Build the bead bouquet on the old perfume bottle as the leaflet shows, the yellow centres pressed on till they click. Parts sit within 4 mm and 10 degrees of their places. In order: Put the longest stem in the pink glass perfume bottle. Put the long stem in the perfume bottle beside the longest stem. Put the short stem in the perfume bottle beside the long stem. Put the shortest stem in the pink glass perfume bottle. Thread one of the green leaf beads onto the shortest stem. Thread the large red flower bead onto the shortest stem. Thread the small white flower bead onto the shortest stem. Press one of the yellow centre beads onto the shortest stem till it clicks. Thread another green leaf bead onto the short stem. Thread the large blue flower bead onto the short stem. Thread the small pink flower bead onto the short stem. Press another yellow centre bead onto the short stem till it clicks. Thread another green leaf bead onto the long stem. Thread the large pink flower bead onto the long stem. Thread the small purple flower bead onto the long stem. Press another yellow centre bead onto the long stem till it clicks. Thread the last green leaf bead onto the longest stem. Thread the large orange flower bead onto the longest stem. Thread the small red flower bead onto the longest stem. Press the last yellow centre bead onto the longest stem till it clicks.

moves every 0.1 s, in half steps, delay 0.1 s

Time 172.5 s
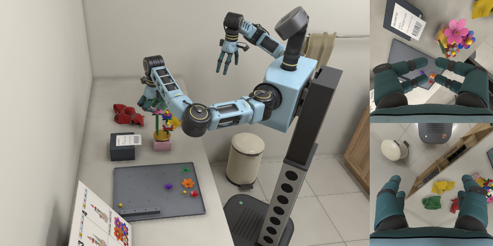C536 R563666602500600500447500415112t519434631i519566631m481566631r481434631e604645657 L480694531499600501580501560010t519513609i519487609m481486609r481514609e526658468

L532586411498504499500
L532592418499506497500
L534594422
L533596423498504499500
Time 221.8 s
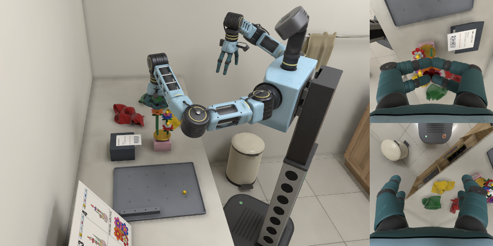C536 R563666602500600500447500415112t519434631i519566631m481566631r481434631e604645657 L483690538499600499400499508000t519506608i519494608m481491608r481509609e521659477

L497504501495534504500
L497502501495534504500
L499506502498526503500
L502508501
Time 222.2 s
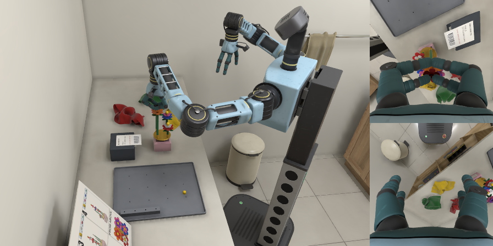C536 R563666602500600500447500415112t519434631i519566631m481566631r481434631e604645657 L482691538497600496404498529000t519506608i519494608m481491608r481509609e520659477

L502512501499504502500
L503512499
L504512501
L504512501
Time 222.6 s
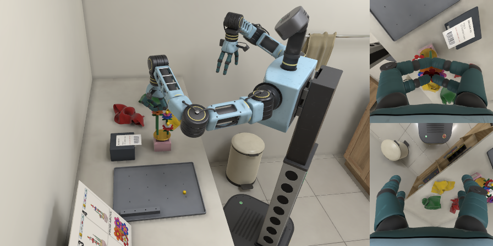C536 R563666602500600500447500415112t519434631i519566631m481566631r481434631e604645657 L481693538496600495406498533000t519506608i519494608m481491608r481509609e521660477

L504512501
L503512499
L503508499
L502504501
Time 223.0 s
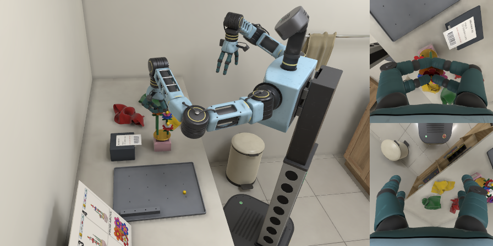C536 R563666602500600500447500415112t519434631i519566631m481566631r481434631e603645657 L482695538496600495406498533000t519506608i519494608m481491608r481509609e521661476

hold
hold
hold
L503498499505500496500
L503496499510500492500t500500499i500502498m500503497r500496497
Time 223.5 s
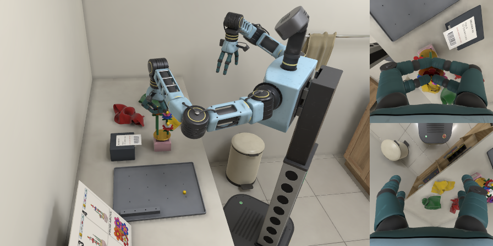C536 R563666602500600500447500415112t519434631i519566631m481566631r481434631e603645657 L481696538496600495406498533000t519506608i519494608m481491608r481509609e521661476

L503486499t500504500i500496500m500499499r500501499
L503478495505500496500t500507501i500492501m500496500r500504500
L509476480m500495501r500505500
L516484460r500504501
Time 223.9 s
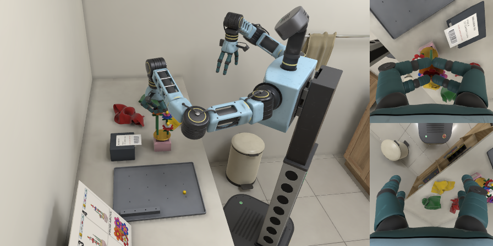C536 R563666602500600500447500415112t519434631i519566631m481566631r481434631e603645657 L482693537500600500406500533005t519511608i519490608m481489608r481511608e522660475

L528504432500496500500i500498501m500498501
L538524410500492500500
L545546402500486500500
L550564403498484499500
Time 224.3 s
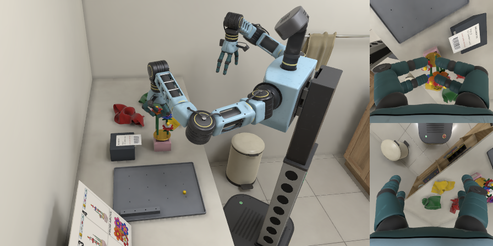C536 R563666602500600500447500415112t519434631i519566631m481566631r481434631e603645657 L486695525499600501405499530010t519513609i519487609m481487609r481513609e530660461

L550576410498482499500
L551580416498482499500t500503500i500497500m500497500r500503500
L551582416501482498500
L551582416501482498500i500497500
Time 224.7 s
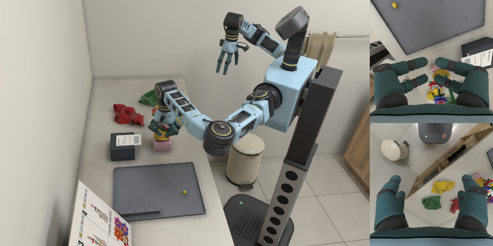C536 R563666602500600500447500415112t519434631i519566631m481566631r481434631e604645657 L495709509499600500402499519013t519515609i519485609m481485609r481515609e545656448

L551582416500482500500
L551582416500482500500
L551584416500482500500e563474475
L551584419500482500500e557476481
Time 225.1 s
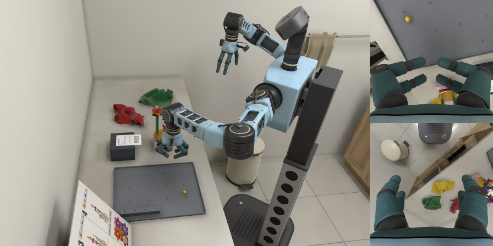C536 R563666602500600500447500415112t519434631i519566631m481566631r481434631e604645657 L503725493500600500400500508017t519516609i519483609m481484609r481516609e558650441

L551582419500482500500e548480487
L550582420498484499500e535482492
L545574427498486499500e526486494
L539564437
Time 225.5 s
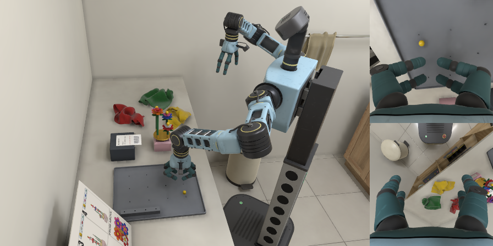C536 R563666602500600500447500415112t519434631i519566631m481566631r481434631e604645657 L512740479500600500400500497017t519516609i519483609m481484609r481516609e566647439

L530546453
L520530470499498502500
L511512484
hold
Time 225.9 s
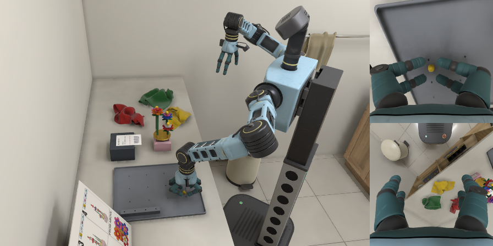C536 R563666602500600500447500415112t519434631i519566631m481566631r481434631e604645657 L516749471500600500400500494017t519516609i519483609m481484609r481516609e567646439

L503500499500500500500
hold
L502498501
L502498501
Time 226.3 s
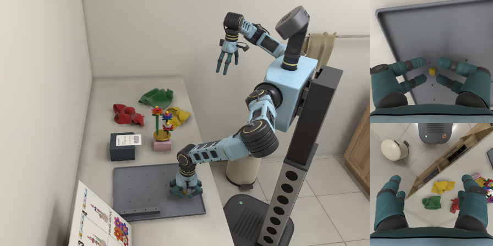C536 R563666602500600500447500415112t519434631i519566631m481566631r481434631e604645657 L517749470500600500400500494017t519516609i519483609m481484609r481516609e567646439

L500502500
L500508500
L498510499
L498510499
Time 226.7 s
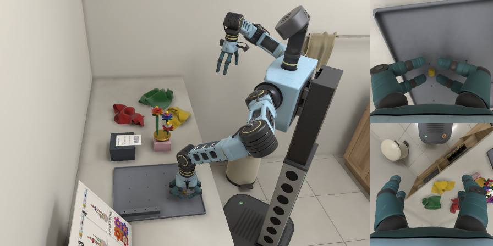C536 R563666602500600500447500415112t519434631i519566631m481566631r481434631e604645657 L516750470500600500400500494017t519516609i519483609m481484609r481516609e566646439

L500510500
L502512501500498500500
L502512501
L502512501
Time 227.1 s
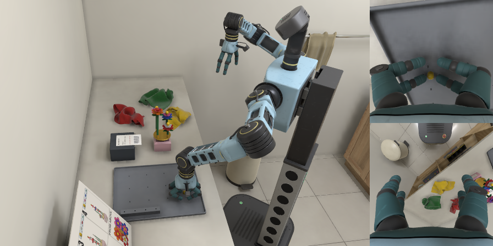C536 R563666602500600500447500415112t519434631i519566631m481566631r481434631e604645657 L516753470500600500400500493017t519516609i519483609m481484609r481516609e565647439

L504512501
L504512501t500495500i500505500m500505500r500495500
L503506499499502502500
L502498501500500500500
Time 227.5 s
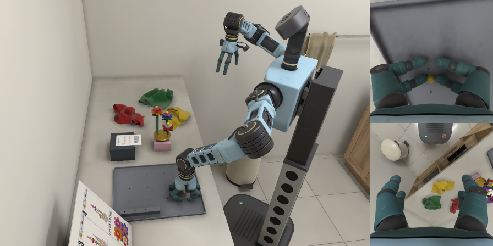C536 R564666602500600500447500415112t519434631i519566631m481566631r481434631e604645657 L516754470500600500400500493011t519513609i519486609m481486609r481514609e564647439

Lt500495500i500505500m500499500r500501500
Lt500495500i500505500m500499500r500501500
Lt500495500i500505500
Lt500495500i500505500
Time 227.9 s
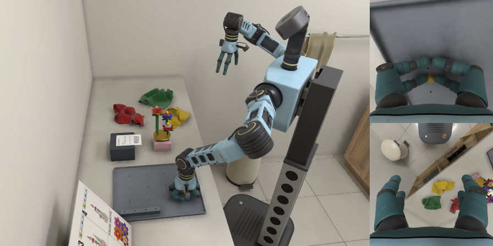C536 R563666602500600500447500415112t519434631i519566631m481566631r481434631e604645657 L516754470500600500400500493000t519507609i519491609m481485609r481514609e564647439

Lt500499500i500503500
Li500500499m500501499r500499499
Lt500500499i500501499m500503499r500497499
L503490499
L502476501499500502500
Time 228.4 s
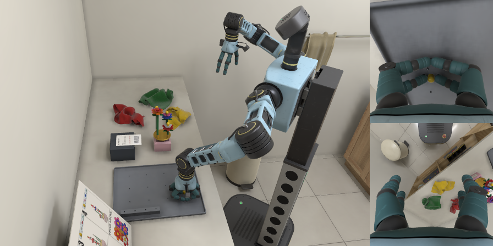C536 R563666602500600500447500415112t519434631i519566631m481566631r481434631e604645657 L516754470500600500400500493000t519506609i519492609m481486609r481513609e564647439

L496454512
L488434528
L479420549
L469416566
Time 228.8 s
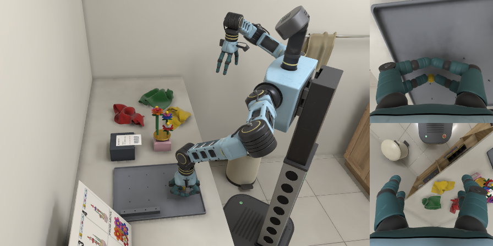C536 R564666602500600500447500415112t519434631i519566631m481566631r481434631e604645657 L514745473499600500400499493000t519506609i519492609m481486609r481513609e567645439

L463414579
L459414584
L459414584
L459416584
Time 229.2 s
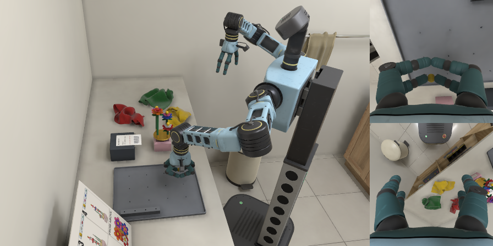C536 R563666602500600500447500415112t519434631i519566631m481566631r481434631e604645657 L507730486500600500400500493000t519506609i519492609m481486609r481513609e561648440

L460416586
L459418588
L459418588
L459418588
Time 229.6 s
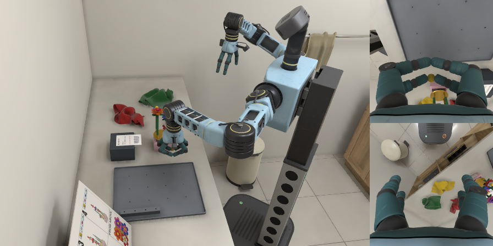C536 R563666602500600500447500415112t519434631i519566631m481566631r481434631e604645657 L500715501500600500400500493000t519506609i519492609m481486609r481513609e549654445

L459418588
L459420591
L460426594e414522582
L459430598e419512593
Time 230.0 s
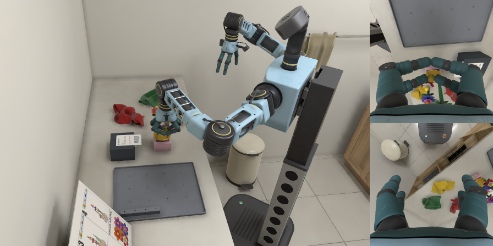C536 R563666602500600500447500415112t519434631i519566631m481566631r481434631e604645657 L492701517500600500400500493000t519506609i519492609m481486609r481513609e533660458

L464444594
L470460589
L480478571
L488488550
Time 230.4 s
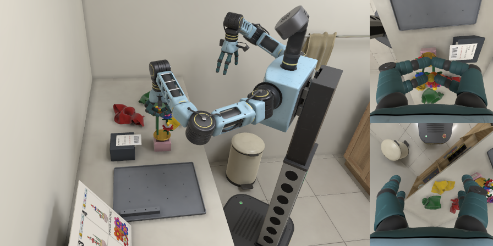C536 R563666602500600500447500415112t519434631i519566631m481566631r481434631e604645657 L485692533501600500400501493000t519506609i519492609m481486609r481513609e523660473

L495496528
hold
hold
hold
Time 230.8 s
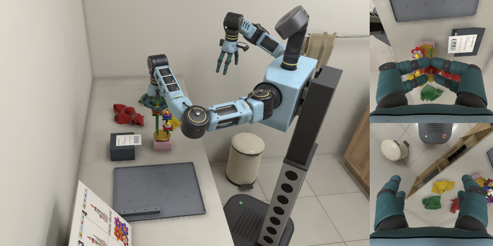C536 R563666602500600500447500415112t519434631i519566631m481566631r481434631e604645657 L483691538500600500400500493000t519506609i519492609m481486609r481513609e521660476

L503498499500502500500
hold
hold
hold
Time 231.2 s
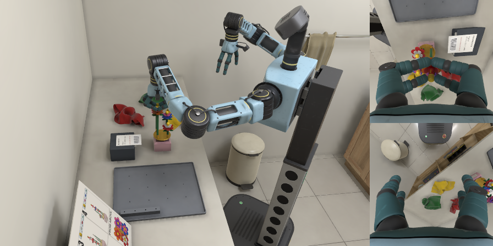C536 R563666602500600500447500415112t519434631i519566631m481566631r481434631e604645657 L483691538500600500400500494000t519506609i519492609m481486609r481513609e521660476

L504500501
L504504501
L504506501
L504508501
L504508501
L503510499
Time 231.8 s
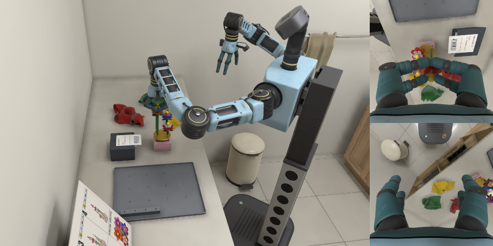C536 R563666602500600500447500415112t519434631i519566631m481566631r481434631e604645657 L484692538500600500400500494000t519506609i519492609m481487609r481513609e521661476

L503508499
L503508499
hold
L504502501
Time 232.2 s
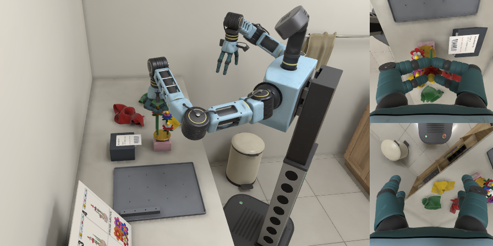C536 R563666602500600500447500415112t519434631i519566631m481566631r481434631e604645657 L484694538500600500400500494000t519506609i519492609m481487609r481513609e522661475

hold
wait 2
Lt500498499i500503498m500503498r500497498
L503500499t500497498i500505497m500505497r500494497
Lt500495497i500508495m500508495r500492495
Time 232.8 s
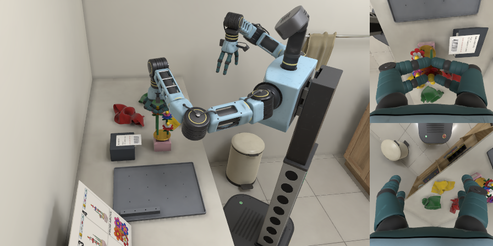C536 R563666602500600500447500415112t519434631i519566631m481566631r481434631e604645657 L484695538500600500400500494000t519506609i519493609m481487609r481513609e522661475

Li500507495
L503500502t500496497
L503504502
L502506501
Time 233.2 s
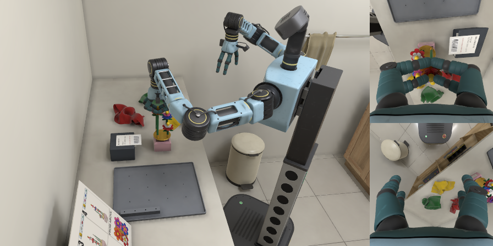C536 R563666602500600500447500415112t519434631i519566631m481566631r481434631e604645657 L484695538500600500400500494000t519505608i519494608m481488608r481511608e522662475

L503506499
hold
hold
L502500501
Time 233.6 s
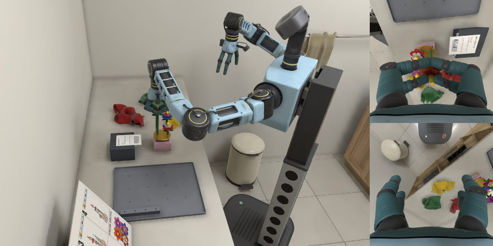C536 R564666602500600500447500415112t519434631i519566631m481566631r481434631e604645657 L484695538500600500400500494000t519505608i519494608m481488608r481511607e522662475

L502498501t500498498i500504496m500505497r500496497
L503486499t500505500i500497499m500500499r500501500
L504476501t500509501i500491501m500496501r500505502
L504476501t500510501i500490501m500495501r500505502
Lt500507501r500505501
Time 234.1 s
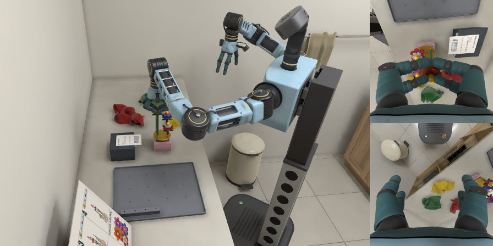C536 R563666602500600500447500415112t519434631i519566631m481566631r481434631e604645657 L484693538500600500400500494006t519511609i519489608m481486608r481514608e521661475

Lr500502500
Lr500501500
hold
hold
